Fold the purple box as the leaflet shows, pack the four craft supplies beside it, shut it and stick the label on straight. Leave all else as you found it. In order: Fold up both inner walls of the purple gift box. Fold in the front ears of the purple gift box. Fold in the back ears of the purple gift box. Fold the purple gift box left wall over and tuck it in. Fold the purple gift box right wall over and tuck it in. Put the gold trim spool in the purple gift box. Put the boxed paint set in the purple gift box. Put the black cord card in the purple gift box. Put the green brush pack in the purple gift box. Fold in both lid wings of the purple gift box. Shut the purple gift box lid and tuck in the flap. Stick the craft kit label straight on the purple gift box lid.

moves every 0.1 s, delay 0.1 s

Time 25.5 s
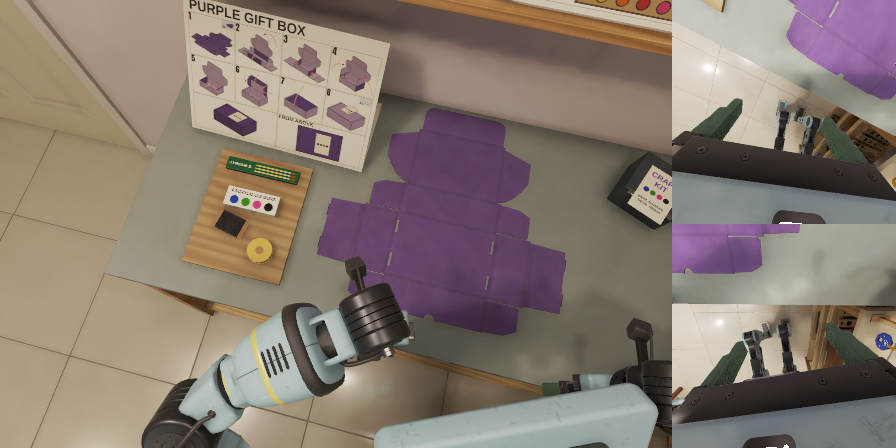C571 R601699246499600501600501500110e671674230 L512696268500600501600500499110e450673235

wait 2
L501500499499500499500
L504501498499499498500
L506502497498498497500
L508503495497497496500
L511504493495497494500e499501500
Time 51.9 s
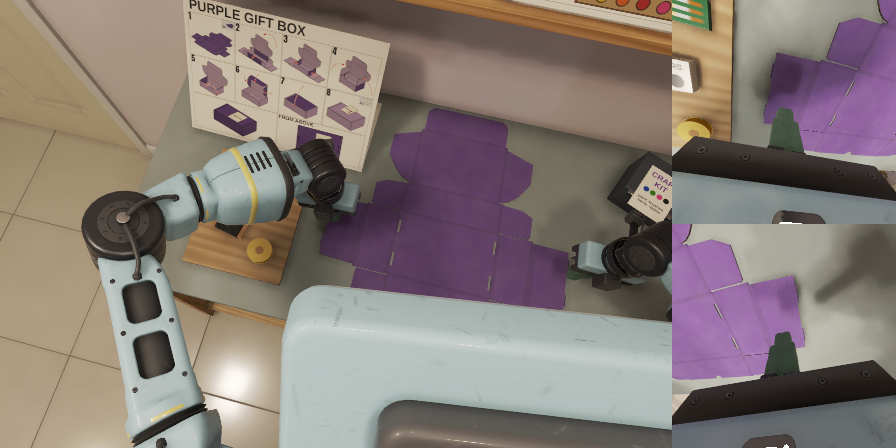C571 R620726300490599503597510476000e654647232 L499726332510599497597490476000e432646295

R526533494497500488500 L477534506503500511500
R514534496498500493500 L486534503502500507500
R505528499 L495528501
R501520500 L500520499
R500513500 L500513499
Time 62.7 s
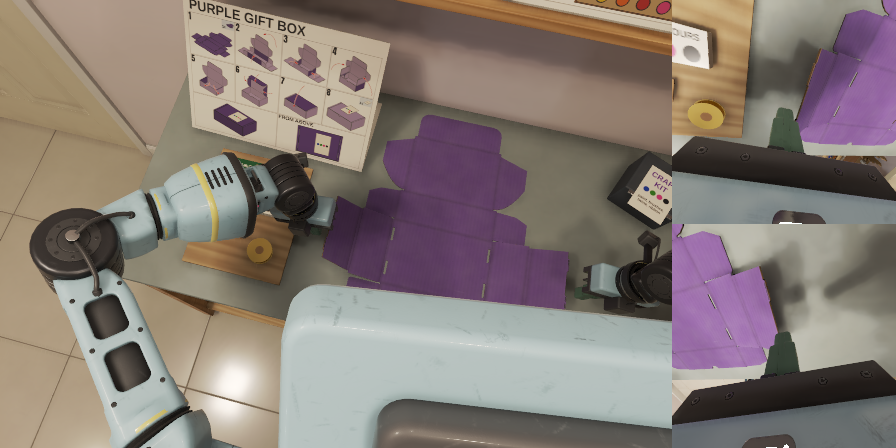C571 R617722289486599505596515477000e661646221 L493722321517599497596483477000e419644288

R464501466500501491500 L516499452504500509500
R465511467500501492500 L517508451504500508500e519498511
R470519471500500493500 L515515456504500507500e524503513
R481532482500500495500 L510530472503500505500e523514511
R492542494499500496500 L505543487501500504500e522523509
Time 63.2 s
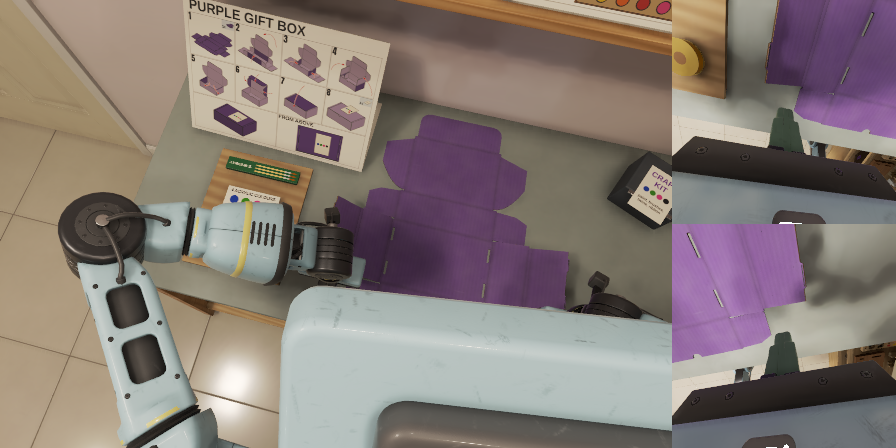C571 R600727272502600505597499476000e658646225 L500725297501600505597500476000e427641293

R498539500499500497500 L503542497500500503500e517523506
R499530500 L501533499e512518503
R499519500 L500521499
R500513499 L500513499
R501507499 L500507500
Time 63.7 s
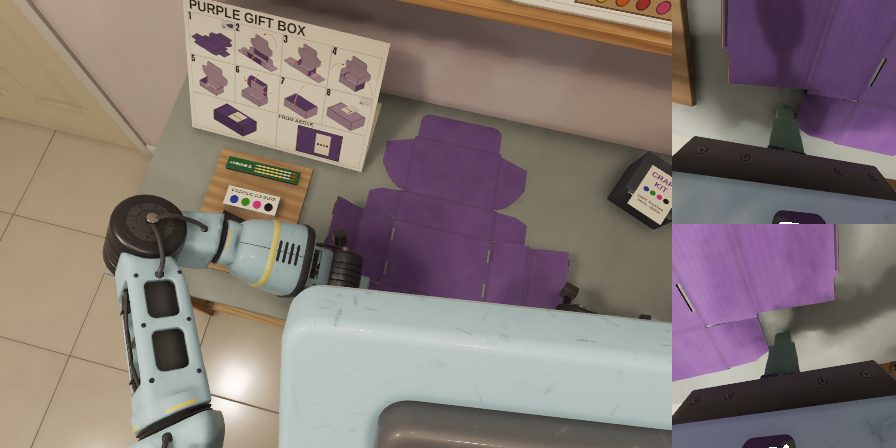C571 R599744272505600504597496476000e654655231 L501743295497600506597504476000e435652296

hold
R500504500
hold
R499504500
R494504501 L504503500
R488504503 L508503499
R485503503 L511503498
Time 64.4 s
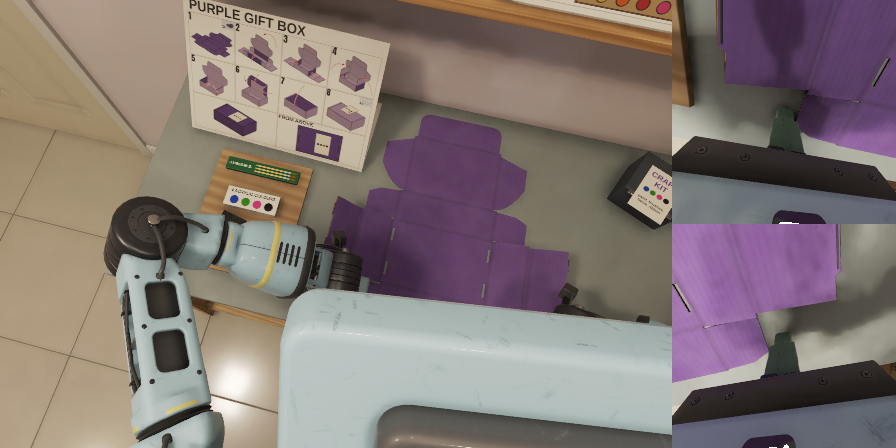C571 R599744272506600504597495476000e653655231 L501743295497600506597505476000e436652296

R487502503 L511502498500500499500
R491499502 L509498498
R494494502 L506494499
R494487502e500491503 L506486499
R491480502 L508480498
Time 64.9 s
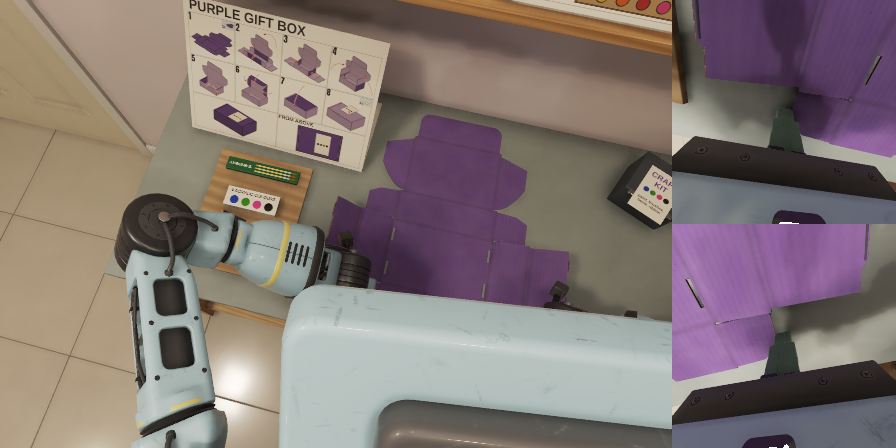C571 R595743272507600504597494476000e651656234 L504743295496600506597506476000e438653297

R487478503 L512478497e504488502
R488479503 L512479498e506487502
R500490500 L501490500
R514504497 L487505503
R516516496 L485517504
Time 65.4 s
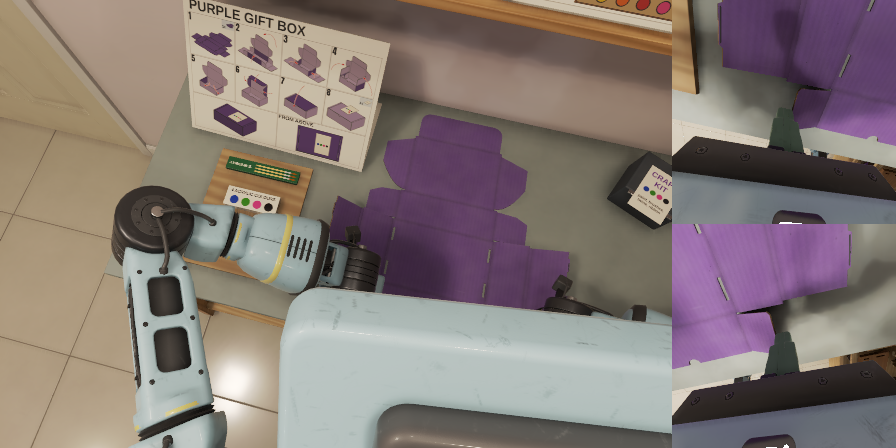C571 R593734273506600504597495476000e651650235 L507733294497600506597505476000e439647297

R509524498 L491523502
R501521500 L498520500
R496512501 L503513499
R496506501 L504506499
R499502500
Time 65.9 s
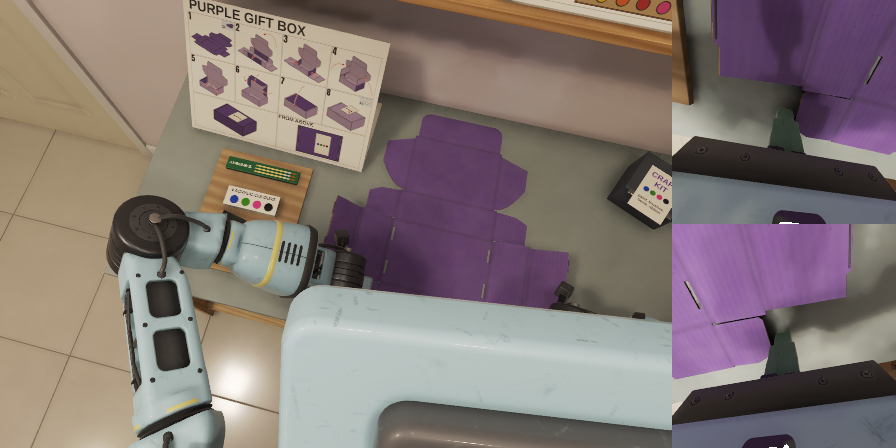C571 R596743272505600504597496476000e652655233 L503743295497600506597504476000e436653296

hold
hold
R496499501501500507500 L503499500498500493500
R492496501503500514500 L507496500496501486500e478498492
R489491501505500518500 L509490499496501482500e473497489
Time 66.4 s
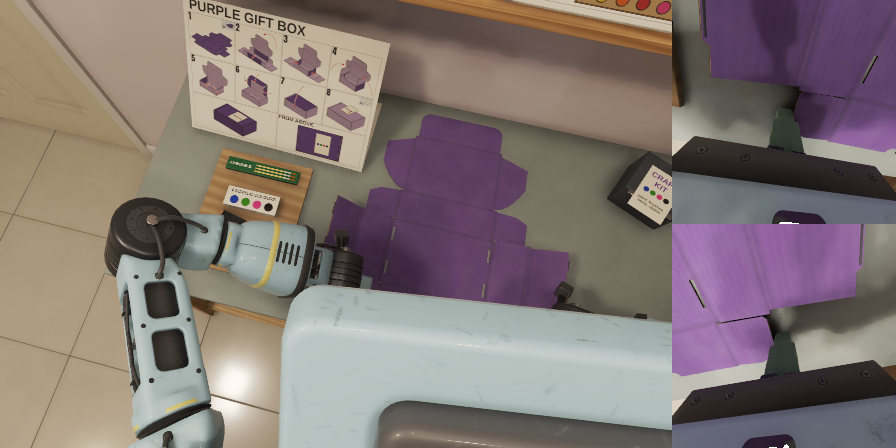C571 R595743273498600506597503476000e653656231 L504743295504600504597497476000e435653295

R486486503505499520500e515496477 L513485497496501480500e473497487
R480485505505498520500e510497483 L519485495495501480500
R474486506505498518500 L525486493495501482500
R469487507503499511500 L531487492497501489500
R472486509501500504500 L529486494
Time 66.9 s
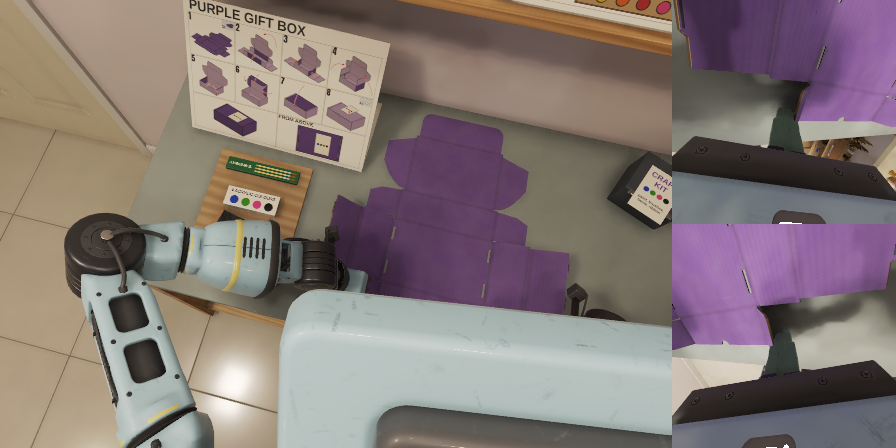C571 R586736274466593514591536479000e660655221 L513735293536593496590464476000e423652290

R471491508 L529491493500500499500
R470501507 L529500492
R472510507500500502500e484509521 L528510493499500498500e525510509
R476516506501500503500e486511516 L525516494499500496500e521513506
R481520504501500503500 L519520495499500496500
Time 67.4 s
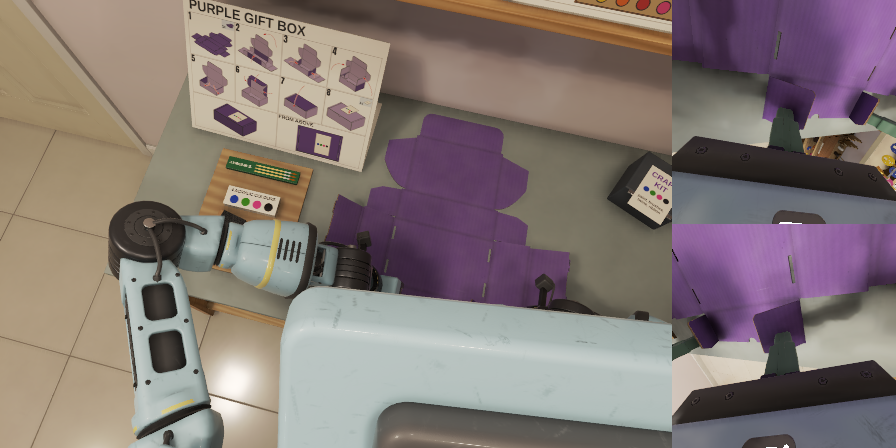C571 R570735278463592514590539479000e653658231 L529735289539592495589461476000e435655295

R486521503501500503500 L513521496
R493513502 L507513498500500498500
R498505500 L503505499
hold
hold
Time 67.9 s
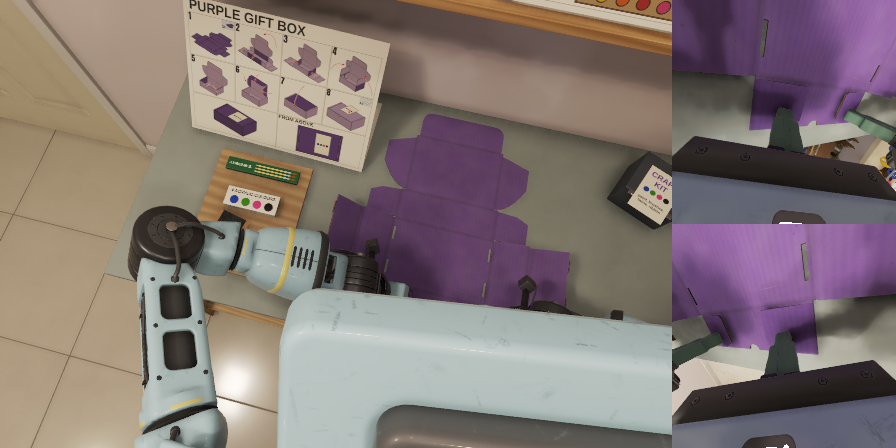C571 R566741280461591516589542480000e649663234 L533741288542591495587458476000e440661296

R503492501499500497500 L499491502500501503500
R509480501498500493500 L494480505502501507500
R517473499497501488500 L485473508504500513500
R522473496495501483500 L478473507504499517500e509469507
R522469497495501482500e495468513 L480469508504499517500e511466507
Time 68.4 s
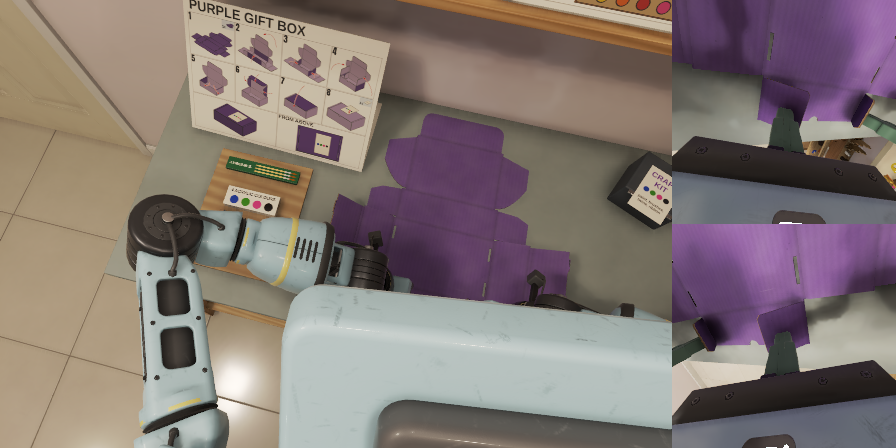C571 R571733279473596512593529478000e649658236 L529732290529596498592472474000e441655297

R521467502495501485500e495468511 L483467512503499516500
R524476517496500488500 L487476526502499513500
R529489532495500491500 L490489542500500510500
R531496540495500493500 L492496550499500508500
R531497542496500494500 L493497552499500508500
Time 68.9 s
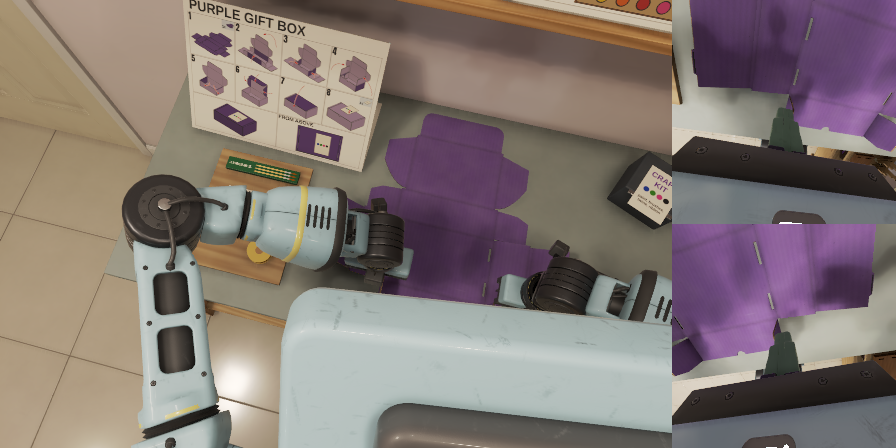C571 R585721288496600504597504476000e647645241 L521721304505600502597495475000e445642299

R531499541497500494500e487496513 L492499551500500507500e514498502
R531501540498500495500e485498513 L493502550500500505500e515500503
R530504541499500497500e485504513 L493505550e515505502
R529508541e484509513 L494509549
R529511541e481512514 L494511550
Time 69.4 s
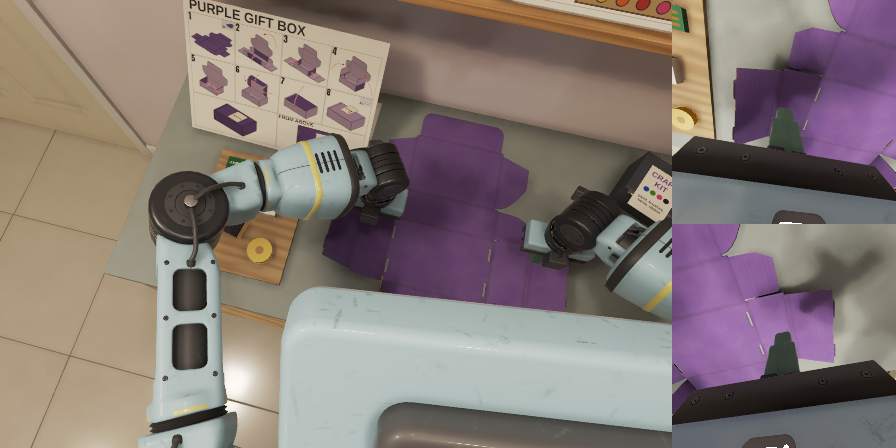C571 R601722311504600499597496476000e639645248 L517721332496600500597504475000e453642301

R527516538e478516515 L495516546501500501500
R520528528e477521513 L496528533
R512540516e479526510 L497541519
R505539508 L499540509
R501532502 L500532502
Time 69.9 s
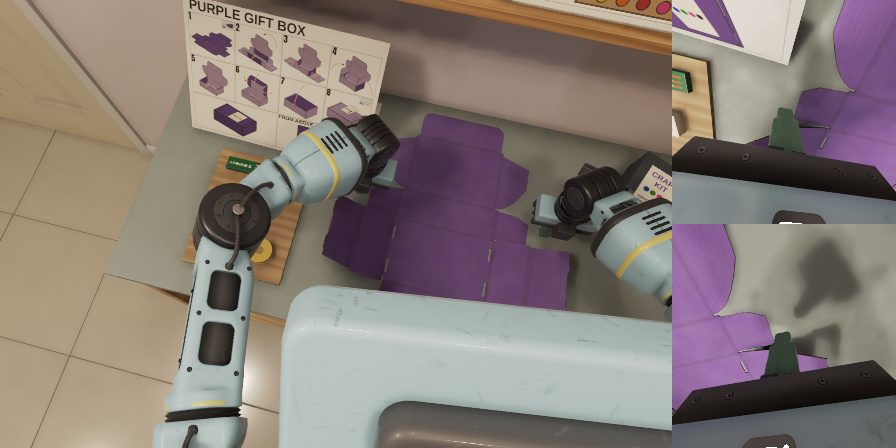C571 R612736326504600498597496476000e627655255 L515736351495600500597504475000e464653301

R500522500 L500521500
R500515500 L500514499
R500507500 L500507500
L500506500
hold
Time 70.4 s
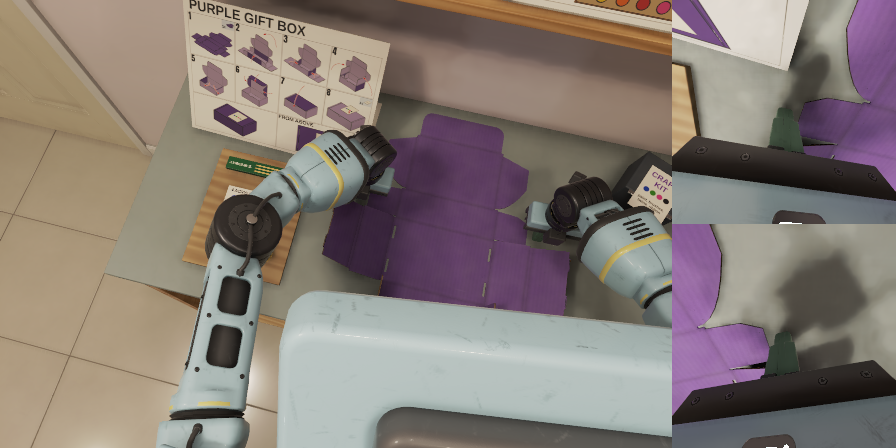C571 R612744326504600500597496476000e623661256 L515743351496600501597504475000e467659300

hold
R494503502 L506504500
R490503503 L512503499
R487503504 L515502499
R489501504 L512501498
R491498503 L508498498
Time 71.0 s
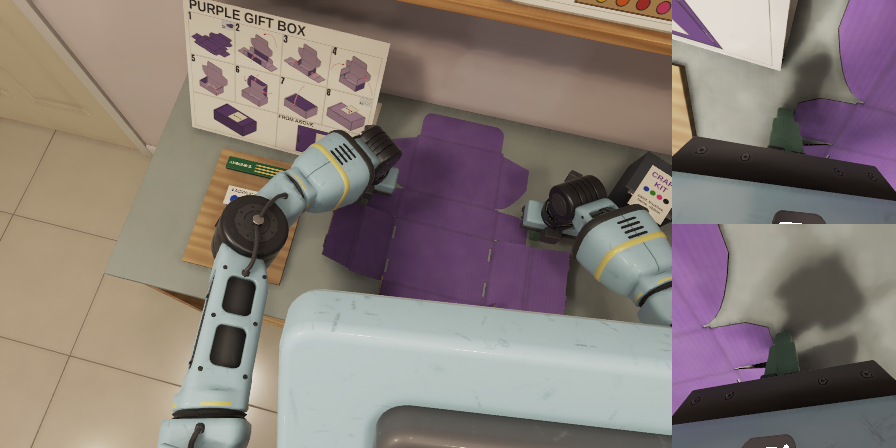C571 R610744327505600499597495475000e622662257 L518743351495600501597505476000e470660300

R494494501 L506494499
R493486502 L507486499
R491481502 L509480497
R487479502 L513478496
R488481502 L513480496e502486502
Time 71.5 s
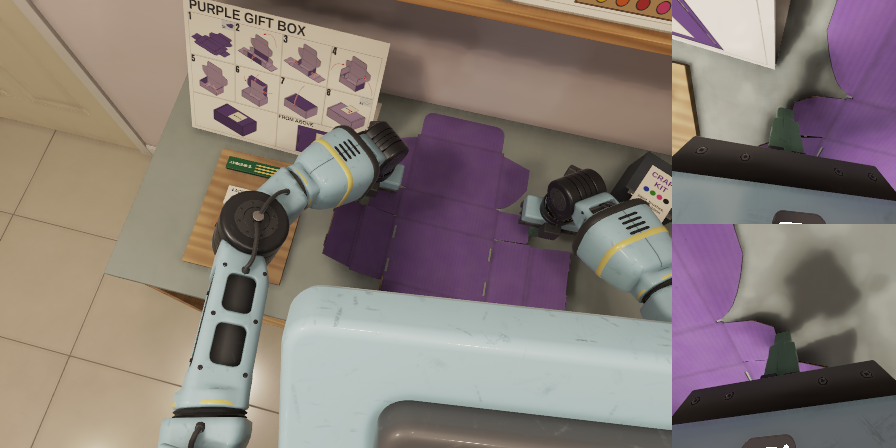C571 R608739327505600499597495475000e622659257 L519738351494600502597506476000e470657300

R500491500e505492499 L501491499e495491502
R514504496e509498496 L487505503e488500501
R516517495 L483517504
R509524497 L490523502
R501521499 L498521500
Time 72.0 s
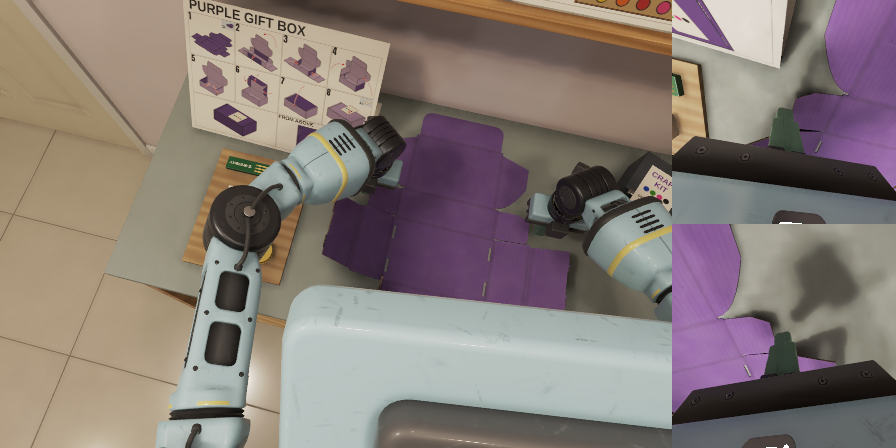C571 R610737327504600499597496475000e625657256 L517736351495600501597505475000e467655301

R496512502500500501500 L504513499500500498500
R492504502502500507500 L508504498498500493500
R490499501504500514500 L509499497496499487500
R491491502505500517500 L510490497496499482500
R486486504505500519500 L514485496495500480500
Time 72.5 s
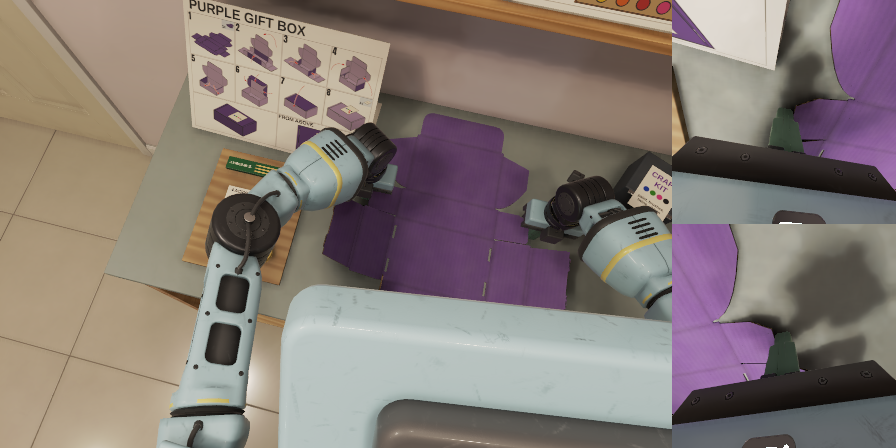C571 R608743327494600502597507476000e626662255 L519742351506600498597494476000e466660300

R479485505504500520500 L520485495495500481500
R474487506504500518500 L526488493496500482500e493504499
R469489507503499511500 L531488492497501488500
R472487508501500504500 L529486494
R470491508e488494510 L529491493
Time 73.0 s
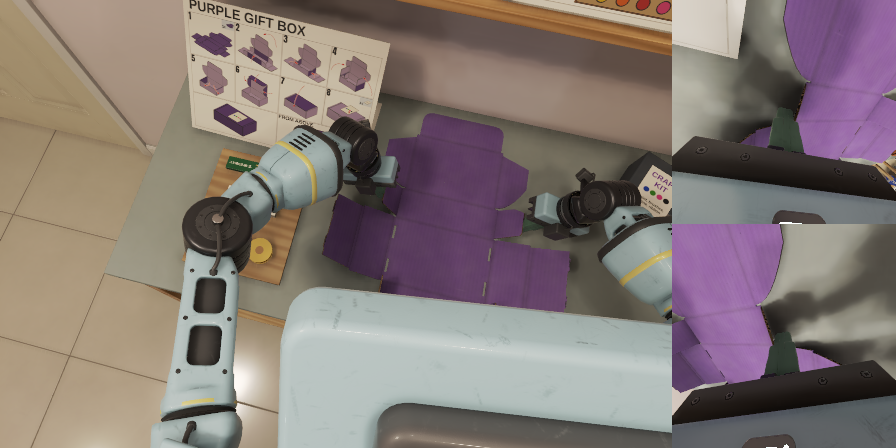C571 R598735330464593509590537477000e630664251 L529734348536593491590463477000e459661299

R470500507e484498511 L529500492
R472510507501500502500e482506508 L527510493499499498500
R476515506501500504500 L525515494499500496500
R481520504501500504500 L520521494499500496500
R486522503 L514521495
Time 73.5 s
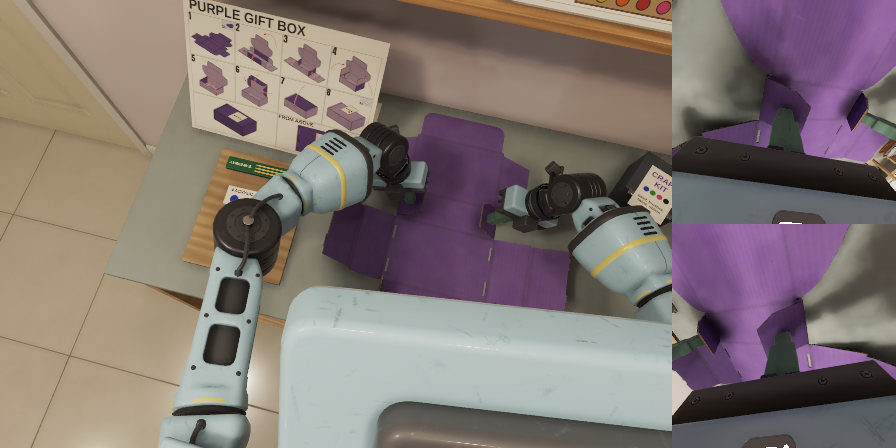C571 R583736333461592510589540478000e622665256 L544735344539592490589460478000e469663299

R492514502 L507514498500500499500
hold
hold
R500497501 L498492501501500503500
R503490501499500498500 L493481503502500507500
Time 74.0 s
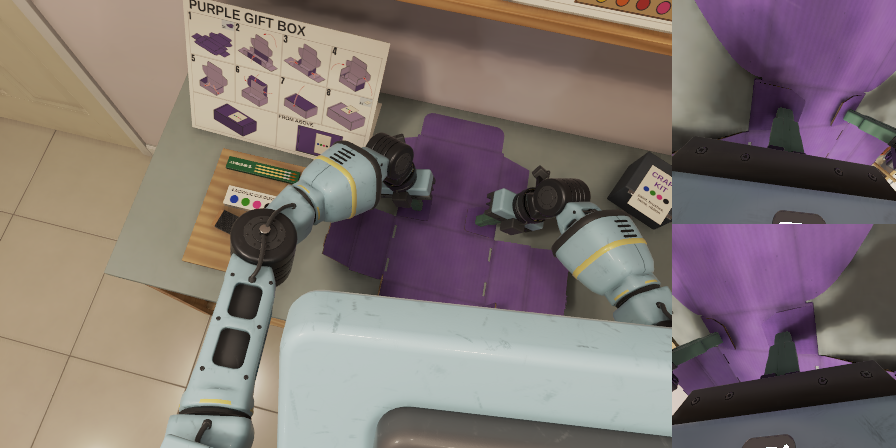C571 R580741334460591511588541478000e617668257 L548740343541591490588458478000e474667297

R508483500499500494500 L484474507503500512500
R512480497498500491500 L478473506504501516500e500469507
R515482496497500489500 L479469504504500517500
R517483496496500488500 L482467499503500515500
R516482497497500488500 L483476482500500509500
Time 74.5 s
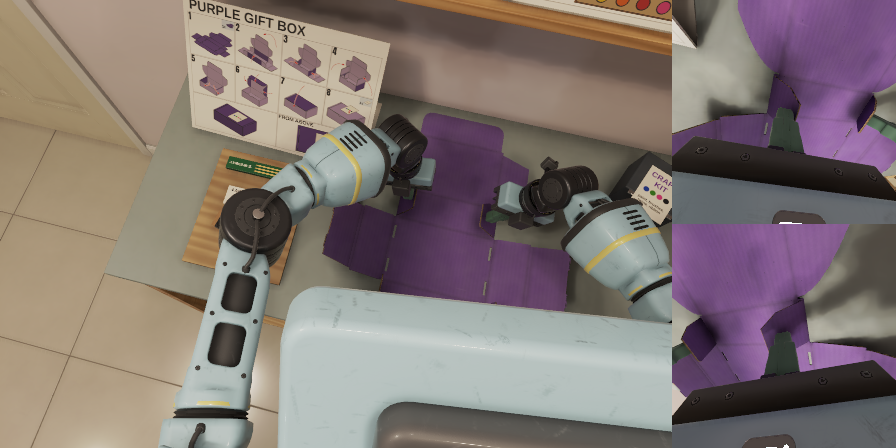C571 R585733334471596508593530477000e620661257 L540727345519598495595481476000e472654301

R512480497497500489500 L483487463497500503500
R503480493497500491500e502479503 L482494454496500500500e462488501
R493481489498500493500 L484496452495500498500e464489499
R486488484499500495500 L485497451495500498500e467493497
R479496481499500496500 L484496451494500499500e470495495
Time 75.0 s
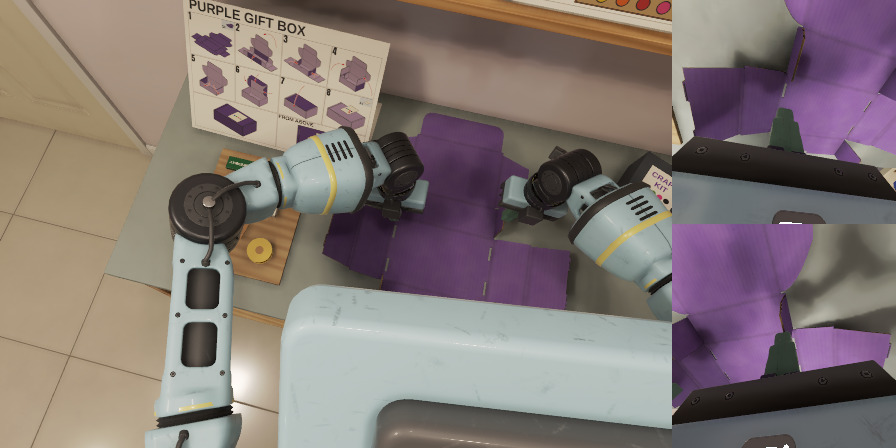C571 R588723330490599503596511476000e622651259 L531720327512599492596486476000e456645301

R476501480499500497500 L484496451494500499500e471496494
R474500480499500498500 L484497451495500498500e473498494
R475501479499500498500 L484497451495500498500e475499494
R475500479499500497500 L486498452495500498500e479500494
R475500480499500497500 L489507456495500499500
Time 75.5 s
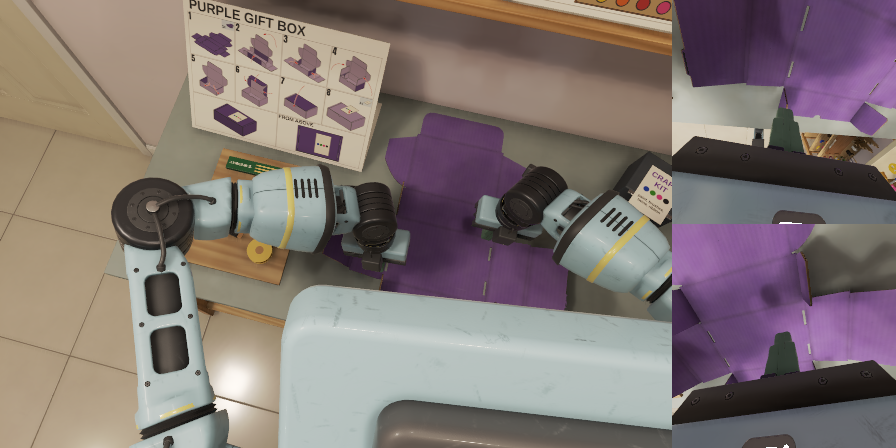C571 R575722319496600502597505476000e623647259 L522718300515598484596482478000e441643298

R476502481499500498500 L493519463496500499500
R482508485499500498500 L500533474
R489514490 L506541484
R495515496 L507536490e514519502
R498512499 L505525494
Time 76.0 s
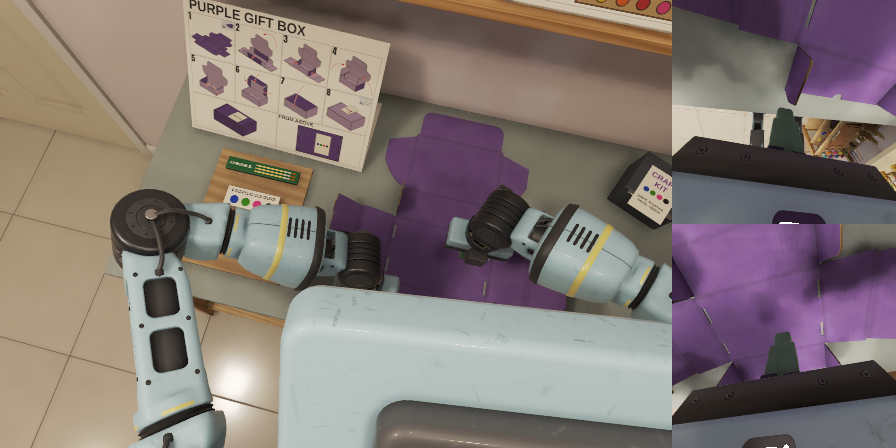C571 R565725310500600500597500475000e619648260 L520731283516596479596479479000e439651297

R499506500 L502512497
hold
hold
hold
R501505500500500500540
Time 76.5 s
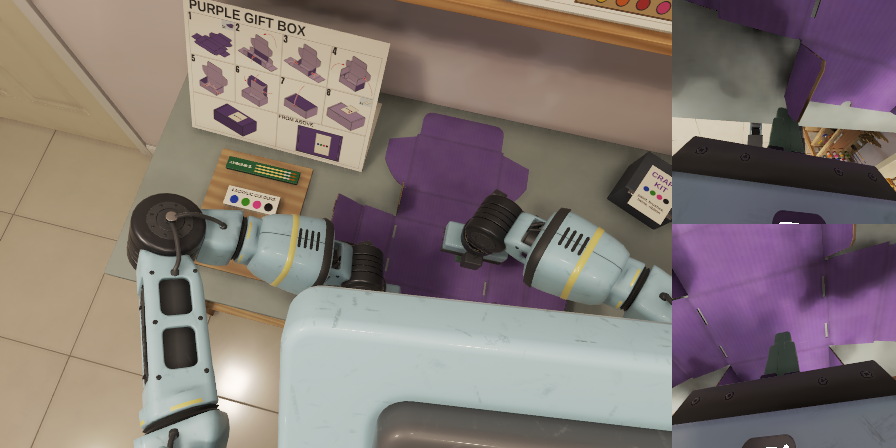C571 R564728310500600500597500475000e618649260 L521737281516596479596479479000e442654298

R501511500500500500540
R500513500500500500540
R500513500500500500540
R500513499500500500528
R500512499
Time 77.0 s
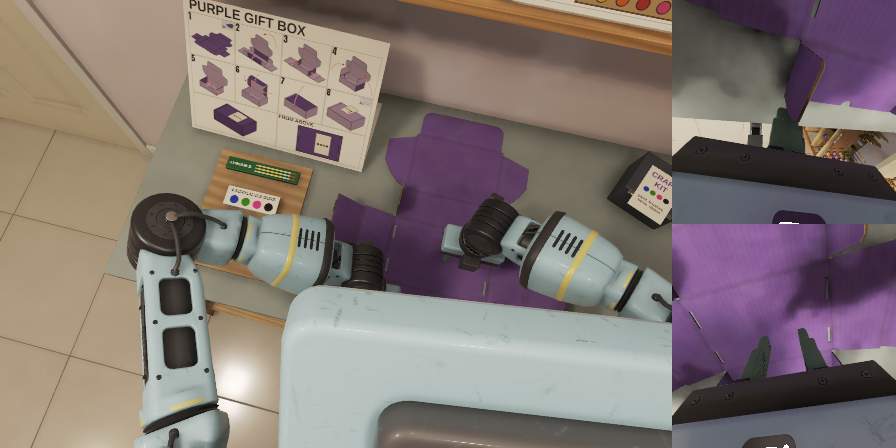C571 R564733310500600500597500475046e617653260 L521737281516596479596479479000e442654298

R500512500
R500513500
R499513500500499500500
R499512500
R500511500
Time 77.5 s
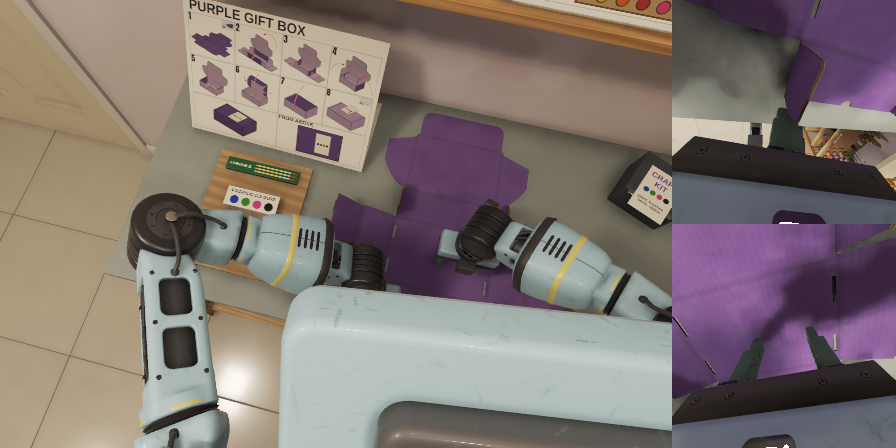C571 R564740310500600500597500476060e616657260 L521737281516596479596479479000e441654298

R500510500e497503501 L500499501
R500509500 L501495506
R501511500 L502490511500499500500
L503485514501499500500
L503483516502500500500
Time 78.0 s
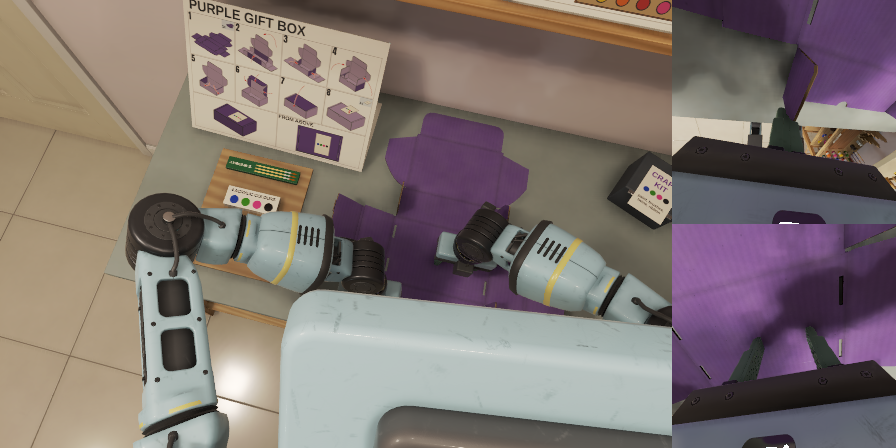C571 R564743310499600500597501476059e615658260 L521735283516596479596479479000e441653298

L504482518502500499500
L505484521503500499500
L505487525503500499500e504488502
L506490527503500499500e504490502
R501511498 L507494528504499499500
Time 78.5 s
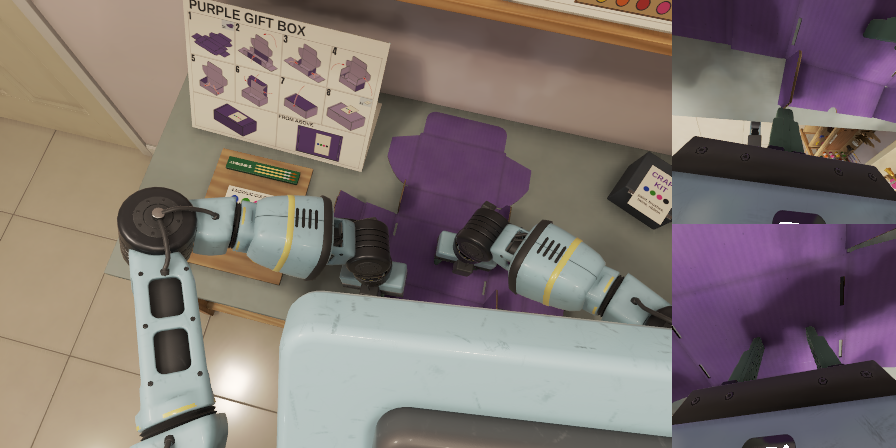C571 R564743310500600501597501475060e615658261 L523726291517597482595479479000e441648298

L507499528504499499500
L506503528504500499500
L505507526504500500500
L505511523503500500500
L504512519502500500500
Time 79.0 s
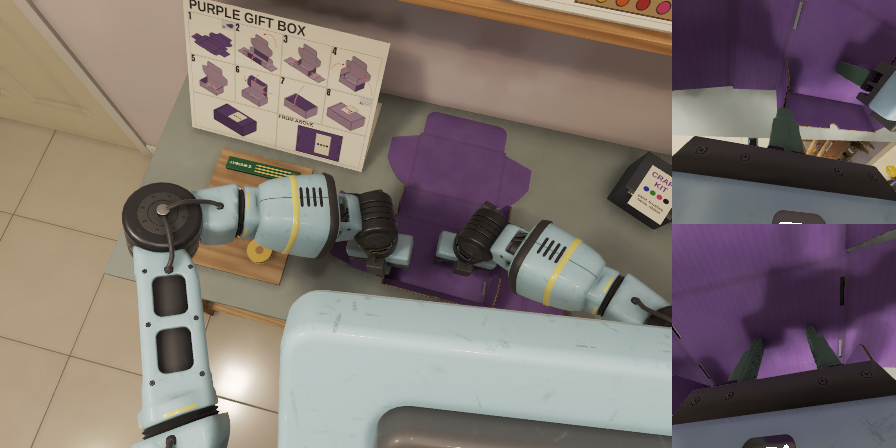C571 R564743310500600501597501475060e615658261 L526724304519597488595479478000e444647299

L501510511
L500505503
L498491496
L498477496501500500500e495484499
L504477518503500499500e502485501
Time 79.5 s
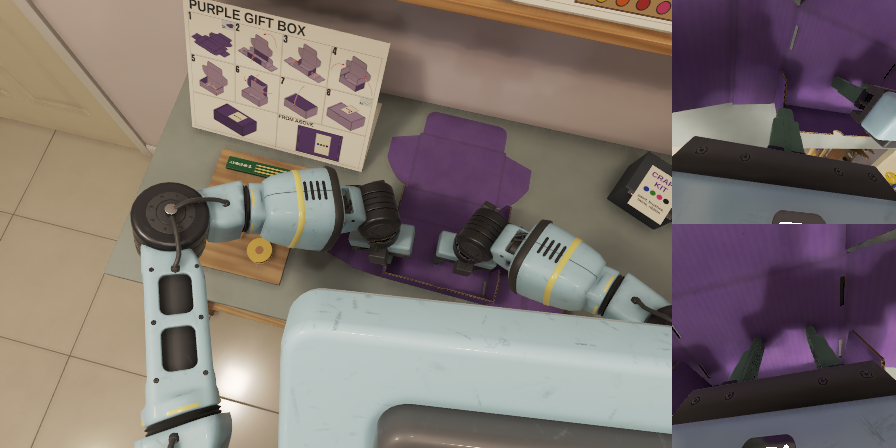C571 R564743310499600501597501475060e615658261 L527724308519598489595479478000e445647299

L510487540504500499500e512494503
L513496553505500499500e520502504
L514499559506500499500e524504504
L514502560507500499500e528506504
L514503560507500498500e531508503
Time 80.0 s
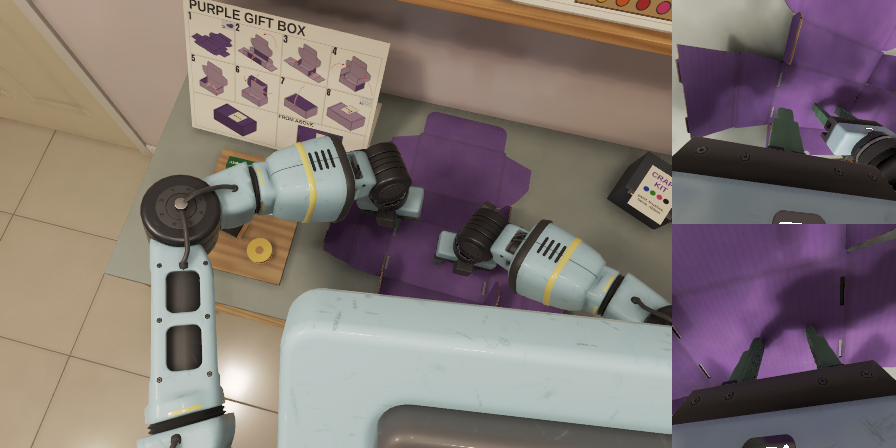C571 R564743310499600501597501475060e615658260 L532716329521598498595479476000e452644301

L513505557507500498500
L512510551506500499500
L509523535
L506535519502500500500
L504541509
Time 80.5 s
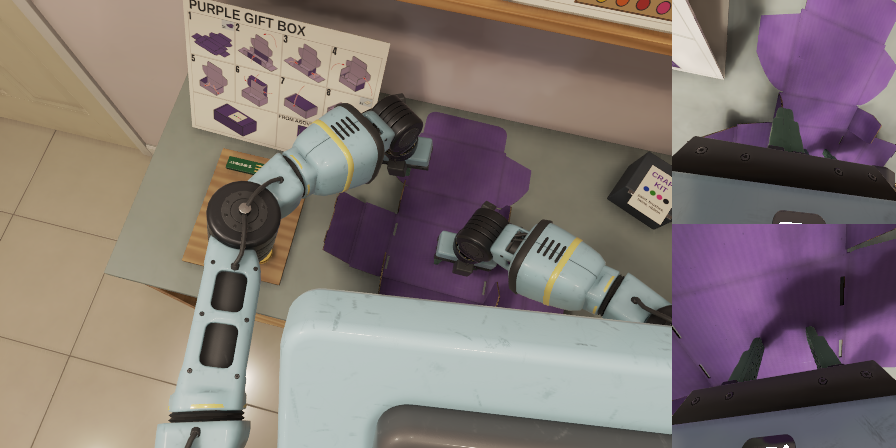C571 R564743310499600501597501475060e615658261 L538721356523597507594479474000e471652301

L503539505
L501523498
L499505490501500500500e485495503
L496492484501500500500
L496486482501500500500
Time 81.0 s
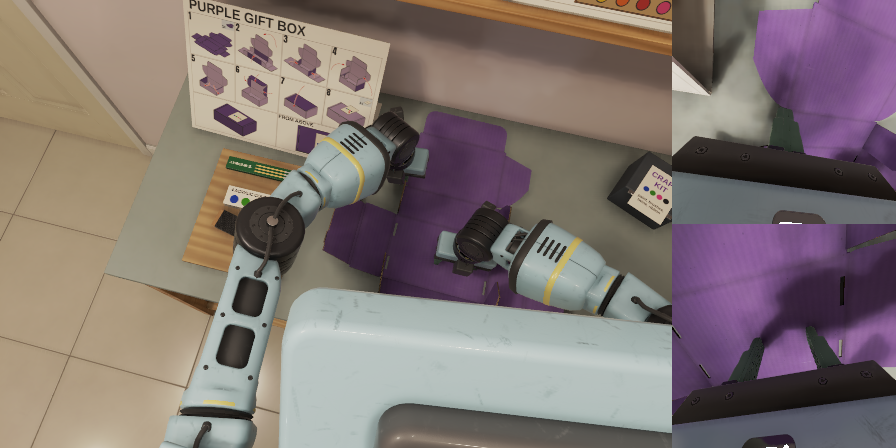C571 R564743310499600500597501476059e615658261 L539734358524597510594479474000e475659299

L496486480501501500500
L496485480501501500500
L496488478501501500500
L495491476501500499500
L494494475502500499500e480487500
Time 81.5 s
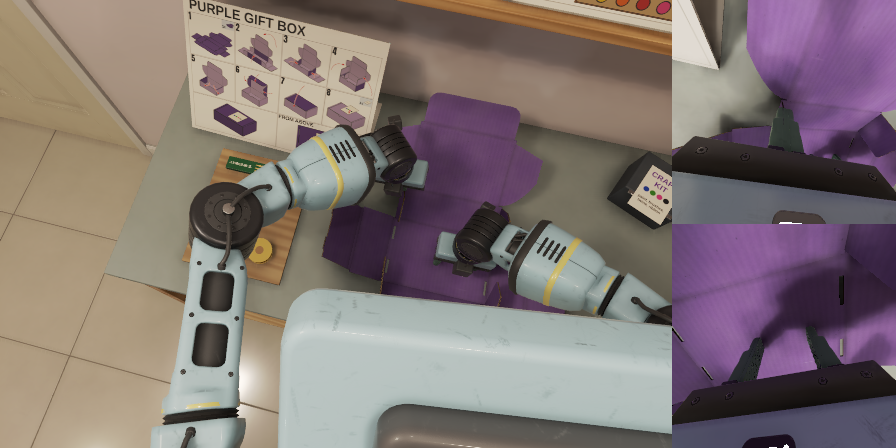C571 R564743310499600500597501476060e615658261 L537725348525596514594480472000e461651301

L494497475504501499500
L494502475504501499500
L494505475504500499500
L494508478504500499500
L495510481503500499500
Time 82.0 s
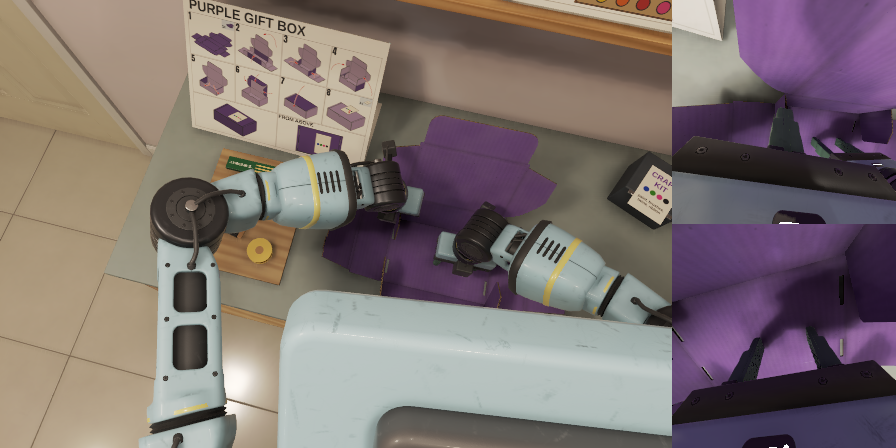C571 R564743310499600500597501476060e615658260 L534723336527593523593480470000e451646300

L496508488
L498505495
hold
hold
R502503500 L499506498
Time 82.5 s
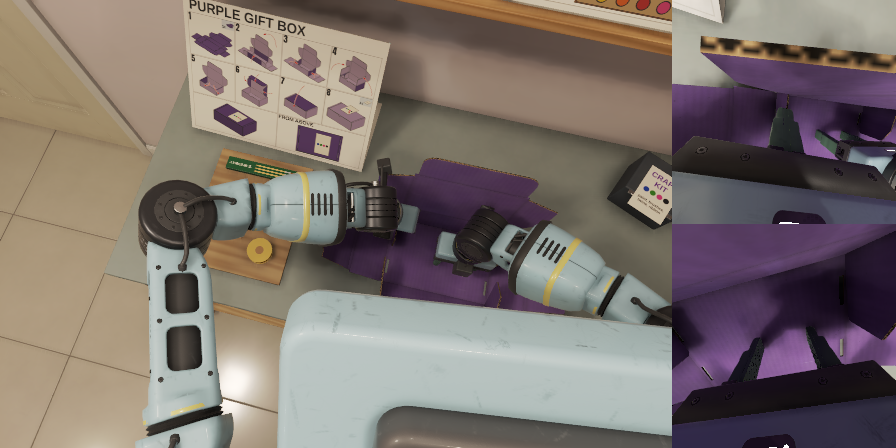C571 R564743310499600500597501476060e615658260 L533725331528592526593480470000e448647300

R502492500 L499509497e502500500
R501472500 L498511497
R499454500 L499511497500500501500
R499450500500499500500e509470500 L499511498
R501451500500497500500e508470500
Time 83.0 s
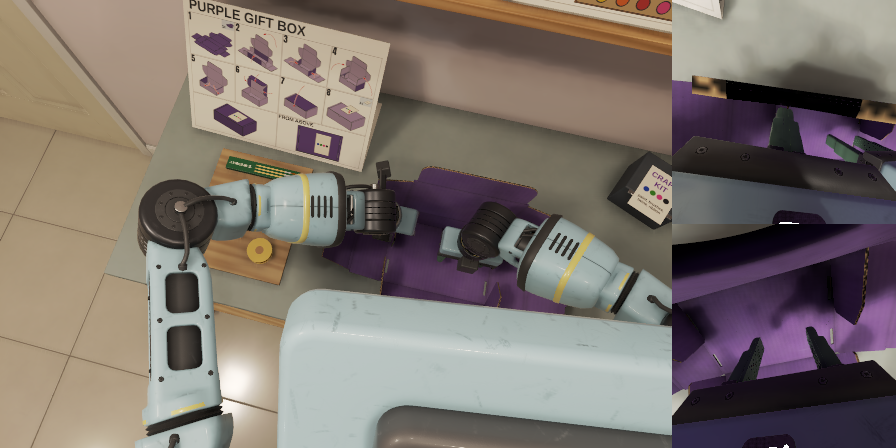C571 R564732309500600500597500476060e618652260 L533726330529592526593480470000e448646300

R504461496500488499500e510476497
R508475490501477498500e514483494
R511488488502471498500e516489492
R512497487502468498500e517494491
R511500486501467498500e517496490
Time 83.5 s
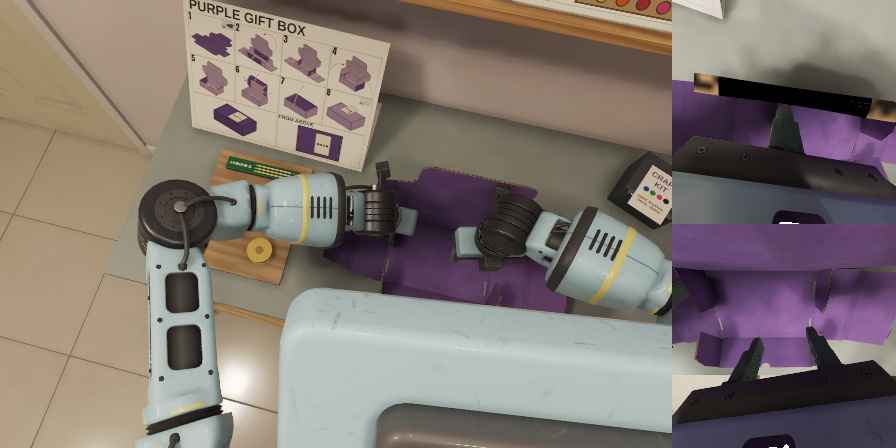C571 R567714306502600504600498506060e625640258 L532726330528592526593480470000e448647300

R511501486501468498500e516497490
R511500487502468498500e517496489
R511501486502468498500e516496489
R511501485502468498500e517496488
R511501486502467498500e517496487
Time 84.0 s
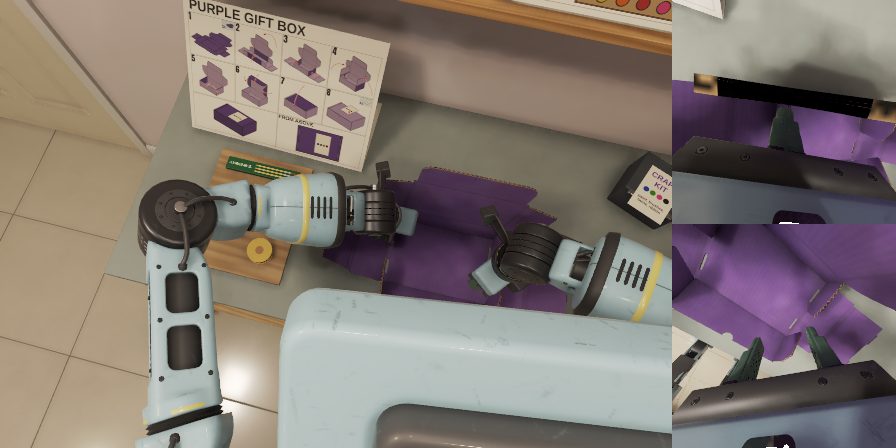C571 R573713297502600509577493563060e634638252 L532726330528592526593480470000e448647300

R511502486502467498500e517498486
R511502489502469499500e516498486
R512511495501475499500
R512519504501483499500
R508520509500491499500
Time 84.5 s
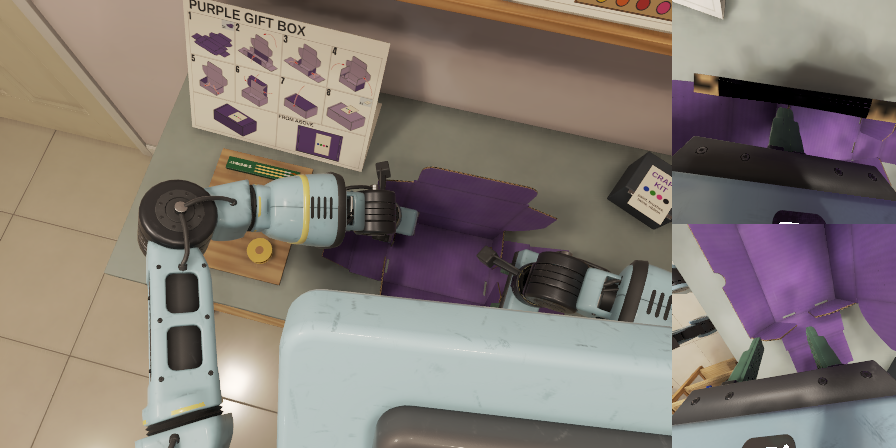C571 R579715291498599514530487594060e642637245 L532726330528592526593480470000e448647300

R505517510499497500500
R503514508
R503510507499501501500
R503512510498501500500
R504514514
